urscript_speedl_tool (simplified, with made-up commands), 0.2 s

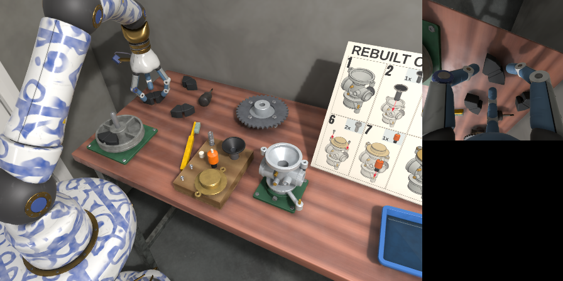R -249 593 858, 0 100 -1, 67 1 75, 56, tips 0 -36 146, 32 18 147, -31 18 147. Base. Camera 633, -7 69 72, 99 10 0

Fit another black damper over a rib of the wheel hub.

speedl(in_tool([-0.001, 0.000, 0.048, 0.00, 0.00, 0.00]), a=5)
rq_move(168)
set_thumb([0.000, 0.025, 0.005])
set_index([-0.030, -0.021, -0.001])
set_middle([0.032, -0.022, -0.002])
set_base([0.000, 0.000, 0.00])
